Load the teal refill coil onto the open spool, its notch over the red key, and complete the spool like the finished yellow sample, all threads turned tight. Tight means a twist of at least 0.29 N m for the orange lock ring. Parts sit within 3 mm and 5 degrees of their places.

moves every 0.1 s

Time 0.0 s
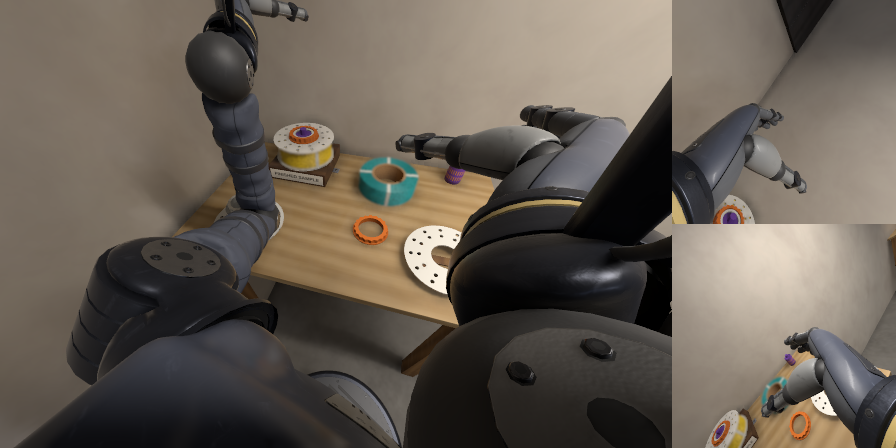C549 R531526299485527595598491518096t515488623i521606624m504606625r487607622l472604602e584489235 L476508383557501582574543448096t515512623i521394624m504394625r487393622l472396602e456598339 E540549

hold
R500499500 L500498500
R500495500e500495500 L500495500e500495500
R500490500e500489500 L500490500e500490499
R500485499e500484501 L500485499e500485499
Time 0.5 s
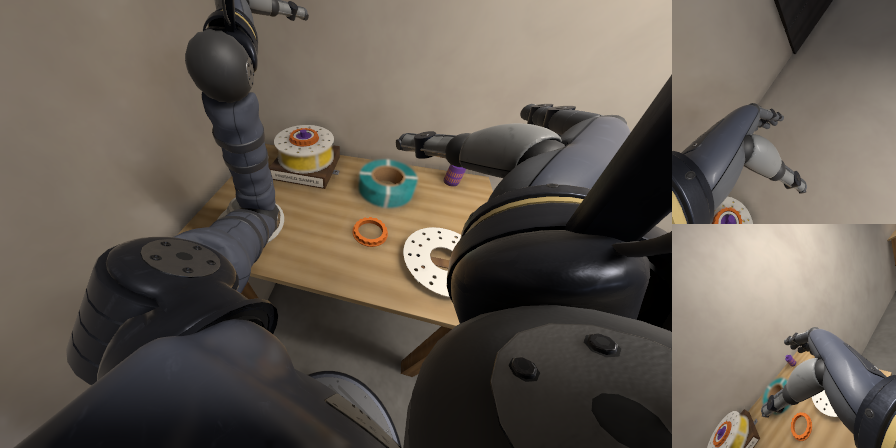C549 R531525299485527595598491518096t515488623i521606624m504606625r487607622l472604602e584490235 L476508383557501582574543448096t515512623i521394624m504394625r487393622l472396602e456599339 E540549

R500481499e500481500 L500481499e500481500
R500476499e501479499 L500476499e500476502
R500500500e499497502 L500500500e500500497
Re499509501 Le500511499
hold
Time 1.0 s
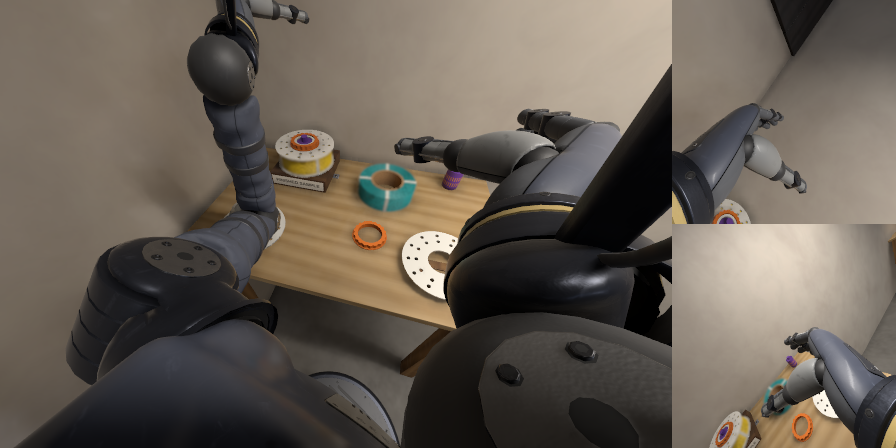C549 R531526299485527595598491518096t515488623i521606624m504606625r487607622l472604602e584489235 L476508383557501582574543448096t515512623i521394624m504394625r487393622l472396602e456599339 E540549

hold
hold
hold
hold
R500503501498499502500
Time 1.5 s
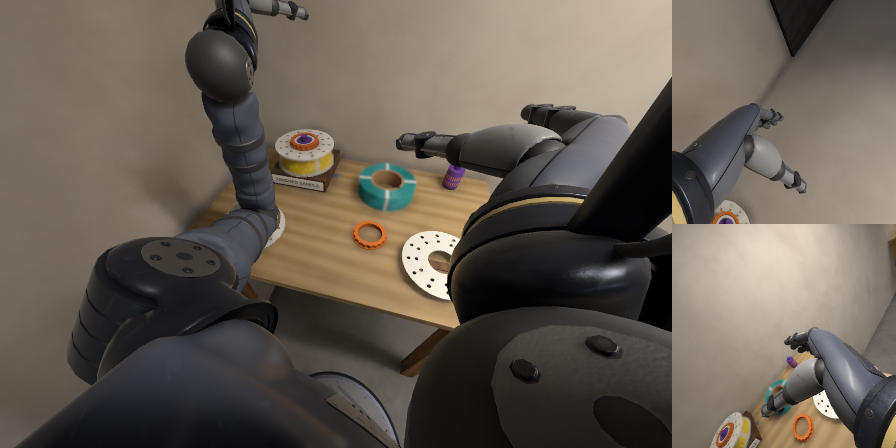C549 R531525299485527595598491518096t515488623i521606624m504606625r487607622l472604602e584489235 L476508383557501582574543448096t515512623i521394624m504394625r487393622l472396602e456598340 E540549

R500507502496499506500
R500511502494498509500
R499516502492498513500e513510503
R497520501489497517500e516513503
R495522500487496521500e520517504
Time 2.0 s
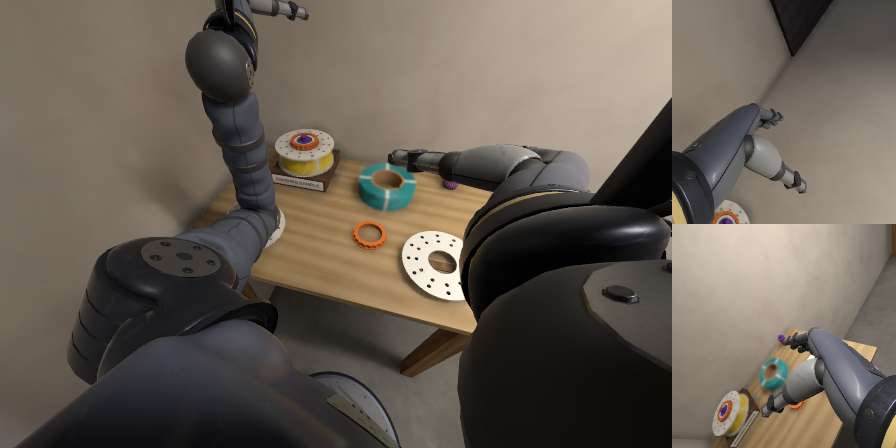C549 R530533299476535591597512521096t515488623i521606624m504606625r487607622l472604602e590494237 L476508383557501582574543448096t515512623i521394624m504394625r487393622l472396602e456598340 E540549

R493524499485496526500e524523504
R490526497483497530500e526527504
R486525495482496533500e527531504
R483521492481497537500e529535503
R481515489479498541500e530539500
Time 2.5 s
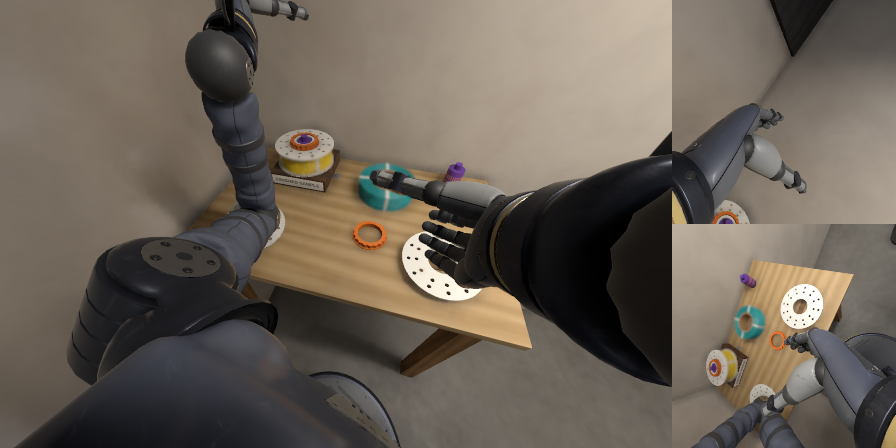C549 R522546296446537575566574511096t515488623i521606624m504606625r487607622l472604602e604509239 L476508383557502582574543448096t515512623i521394624m504394625r487393622l472396602e456598339 E540549

R480508487478499545500e530544498
R480499487477500548500e529548495
R483488489476502551500e527551492
R489478492475504554500e525554488
R498469496474506556500e522554484
